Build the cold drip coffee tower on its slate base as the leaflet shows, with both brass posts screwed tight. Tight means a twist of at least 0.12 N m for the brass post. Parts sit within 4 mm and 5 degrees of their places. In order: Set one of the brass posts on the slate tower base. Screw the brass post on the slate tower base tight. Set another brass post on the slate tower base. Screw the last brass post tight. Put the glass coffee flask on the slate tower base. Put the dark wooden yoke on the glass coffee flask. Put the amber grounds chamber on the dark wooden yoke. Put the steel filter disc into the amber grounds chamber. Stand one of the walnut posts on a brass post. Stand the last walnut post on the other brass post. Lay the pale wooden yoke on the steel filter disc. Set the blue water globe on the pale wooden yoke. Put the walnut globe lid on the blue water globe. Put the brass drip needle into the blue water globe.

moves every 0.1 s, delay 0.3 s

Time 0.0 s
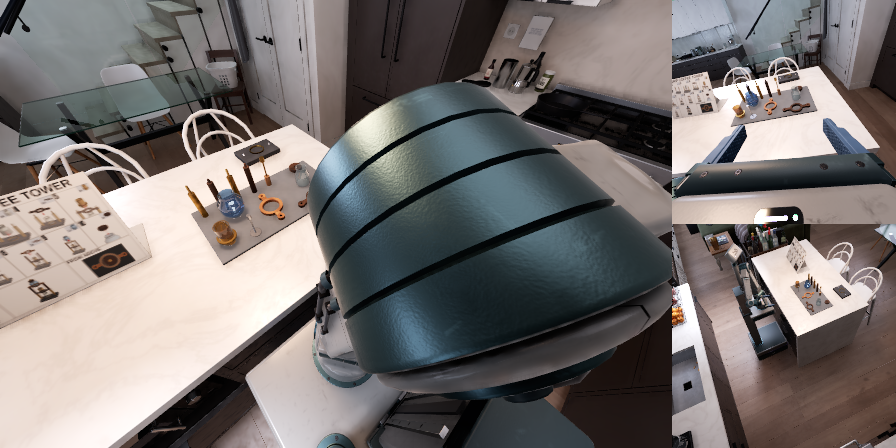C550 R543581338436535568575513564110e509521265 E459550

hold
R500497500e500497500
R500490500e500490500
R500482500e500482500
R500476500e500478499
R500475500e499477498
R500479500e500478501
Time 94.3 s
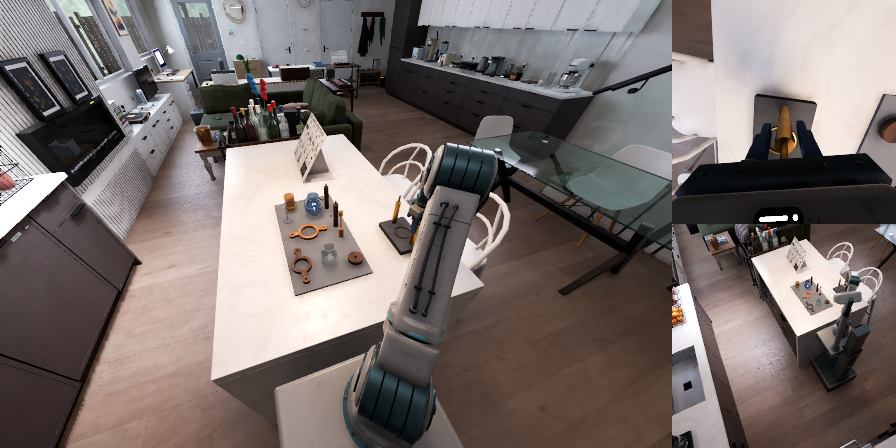C542 R577655408500600500421500438035e552551336 E481542

R500501500499443500500
R500501500499443500500
R500500500500443500500
R499500500499443501500
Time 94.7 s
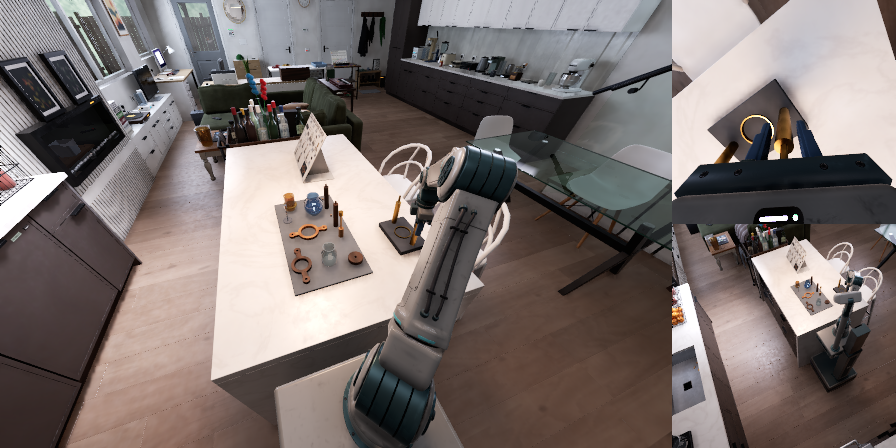C542 R577655408500600500492500400035e558552333 E481542

R499500500499444500500
R500500500499452500500
R500500500500462500500
R500501500500478500500
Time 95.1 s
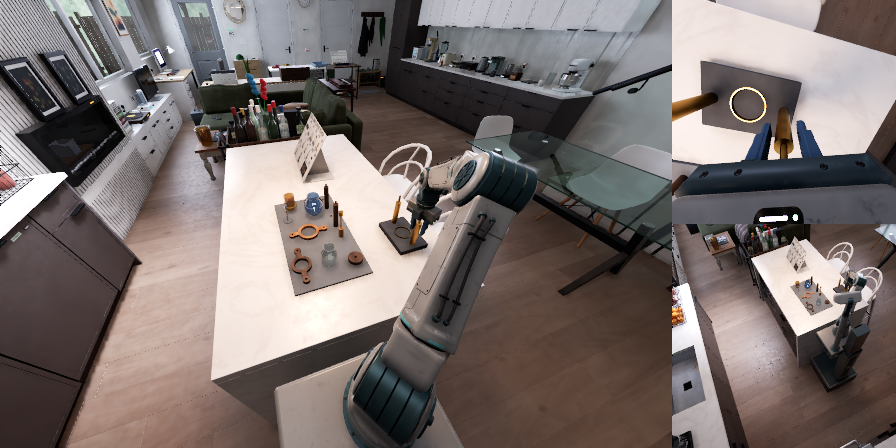C542 R577655408500600500568500426035e565554331 E481542

hold
hold
R500499500500501500464
hold
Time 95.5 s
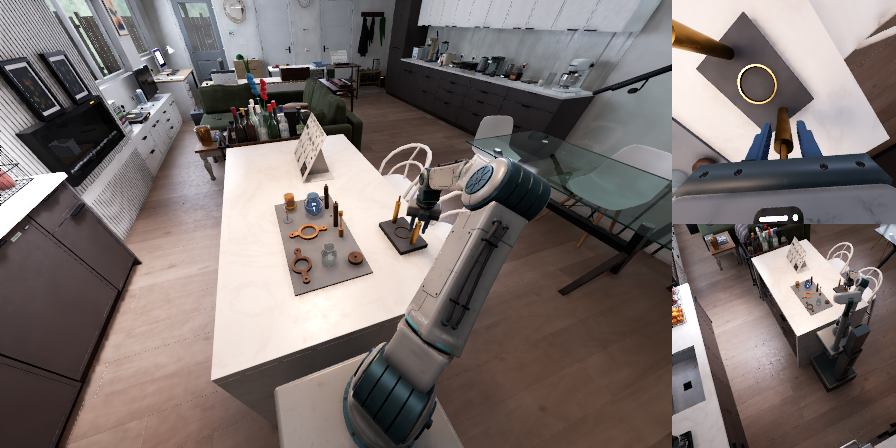C542 R577655408500600500596500473035e570555329 E481542

hold
R500500500500500500500
R500500500500504499500
R500500500500522499500
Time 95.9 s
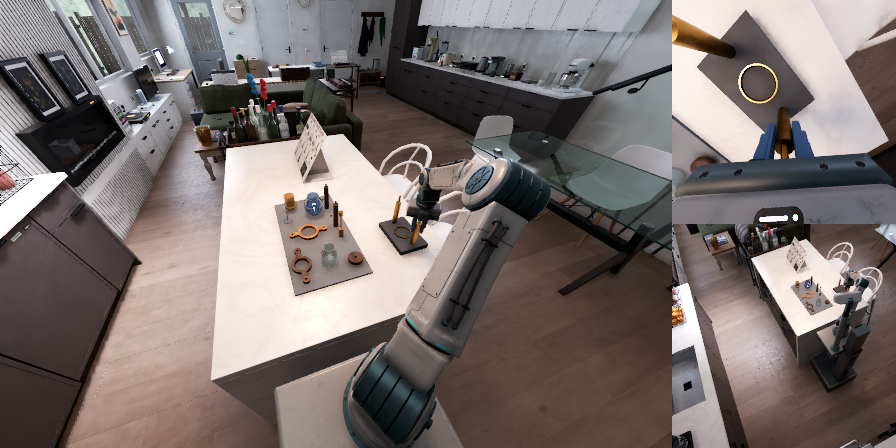C542 R577655408500600500596500473022e570555329 E481542

R500500500500543499500
R500499500500554499500
R500499500500557499500
R500499500501557499500
